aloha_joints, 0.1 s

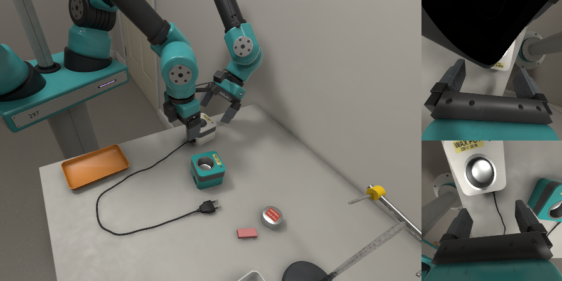R joints -27 51 98 -22 38 -30, 624 38 82, 3 10 -99, 97 -26 0, 84. L joints -2 47 86 18 55 -110, 651 157 87, -13 -56 -81, -98 21 1, 94. Camera 949 -379 524, -35 64 -68, 81 57 11
[-0.042, 0.824, 1.502, 0.317, 0.966, -1.916, 1.00, -0.476, 0.894, 1.704, -0.379, 0.668, -0.524, 0.89]

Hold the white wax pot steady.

[-0.041, 0.830, 1.496, 0.324, 0.976, -1.938, 1.00, -0.476, 0.900, 1.701, -0.377, 0.660, -0.540, 0.89]
